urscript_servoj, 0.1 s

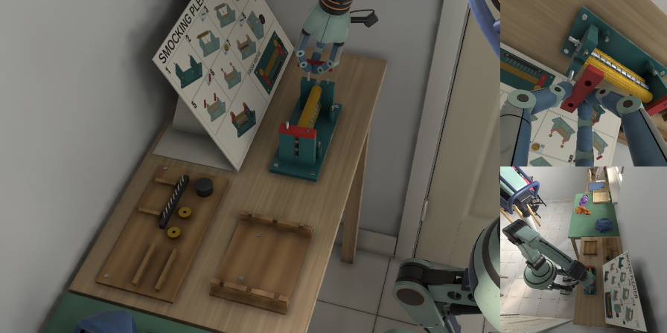R joints 26 -2 104 15 55 -124, 430 -161 147, 23 1 -97, -3 100 1, 12, tips 0 -23 147, 6 6 146, -8 7 148. Torso joints 81. Base. Camera 171 927 1051, 24 -64 -73, -95 -31 -4
servoj([0.4603, -0.0370, 1.8183, 0.2567, 0.9651, -2.1682])
rq_move(233)
set_thumb([0.000, -0.023, 0.147])
set_index([0.006, 0.006, 0.146])
set_middle([-0.008, 0.007, 0.148])
set_torso([0.081])
set_base([0.000, 0.000, 0.0000])

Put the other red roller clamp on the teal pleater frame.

servoj([0.4761, -0.0127, 1.8273, 0.2494, 0.9522, -2.1746])
rq_move(254)
set_thumb([0.000, -0.009, 0.142])
set_index([0.001, -0.004, 0.141])
set_middle([-0.006, 0.003, 0.146])
